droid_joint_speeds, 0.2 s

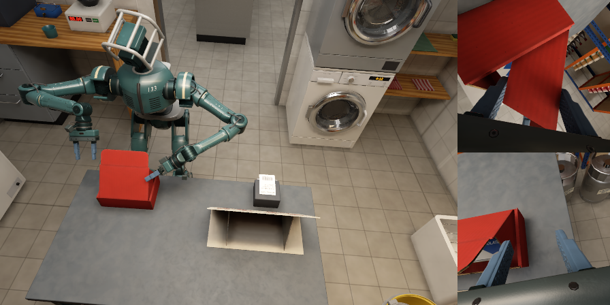R joints 107 55 -93 130 -114 78 75, 468 -174 202, 65 7 -76, 7 -100 -3, 60. L joints 64 61 -73 112 -74 27 -82, 499 108 128, 42 -82 -40, 71 2 70, 68. Torso joints 290. Base. Camera 1214 465 1194, -64 -1 -76, -6 100 4

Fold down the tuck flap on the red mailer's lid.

[0.20, -0.01, 0.20, -0.42, 0.84, -0.04, -1.36, 0.45, 0.00, 0.00, 0.00, 0.00, 0.00, 0.00, 0.00, 0.45, 0.000, 0.000, 0.000, 0.00]
